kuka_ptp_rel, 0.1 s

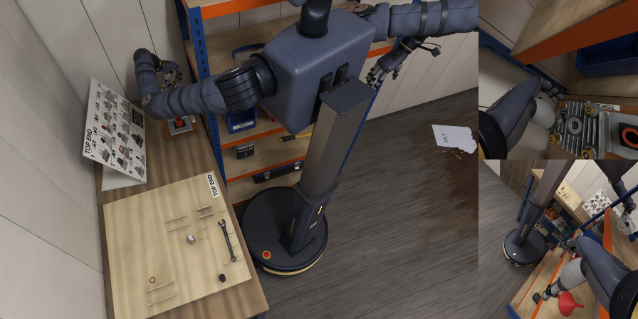R joints 72 143 -118 115 124 -70 -132, 17 -466 243, 0 0 -100, 13 99 0, 96, tips 15 -12 123, 21 106 124, 4 106 125, -13 107 122, -28 104 102. L joints 54 33 -55 60 89 -65 -61, 624 209 185, 0 1 -100, -32 95 1, 28, tips 15 -24 124, 24 -68 125, 6 -66 125, -10 -42 59, -22 -40 54. Torso joints 930. Base. Camera -430 560 1135, 47 -30 -83, -59 -81 -4

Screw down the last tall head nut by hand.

R: PTP_REL {A1 0.06, A2 -0.01, A3 -0.17, A4 0.01, A5 -0.09, A6 0.13, A7 -0.03}
L: PTP_REL {A1 -2.68, A2 1.11, A3 1.58, A4 5.10, A5 -8.81, A6 3.02, A7 14.72}
L: GRIP(29.7)
L: SET_ring({ring_x -1.0, ring_y -0.7, ring_z -0.7})
SET_torso({t1 0.9})
